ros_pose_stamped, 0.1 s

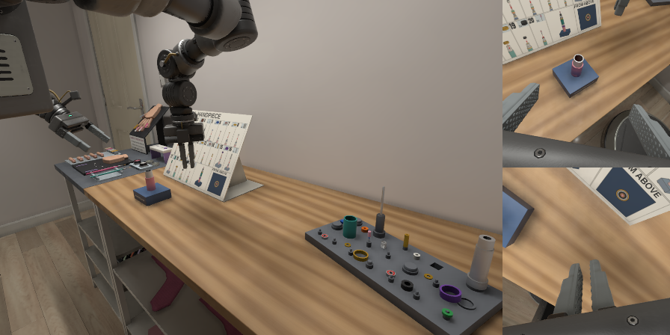R 544 -179 143, 1 0 -100, 29 -96 0, 11. L 542 130 210, 13 -72 -68, -98 -18 0, 110. Camera -221 -543 390, 93 21 -31, 20 -98 -5
right_pose: {position: {x: 0.5436, y: -0.1787, z: 0.1435}, orientation: {x: 0.989, y: 0.149, z: 0.003, w: 0.001}}
right_gripper: {position: 0.0112}
left_pose: {position: {x: 0.5420, y: 0.1301, z: 0.2104}, orientation: {x: 0.703, y: -0.587, z: 0.310, w: 0.257}}
left_gripper: {position: 0.1100}

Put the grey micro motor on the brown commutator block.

right_pose: {position: {x: 0.5284, y: -0.2371, z: 0.1474}, orientation: {x: 0.989, y: 0.149, z: 0.001, w: 0.002}}
left_pose: {position: {x: 0.5419, y: 0.1296, z: 0.2103}, orientation: {x: 0.703, y: -0.587, z: 0.310, w: 0.257}}
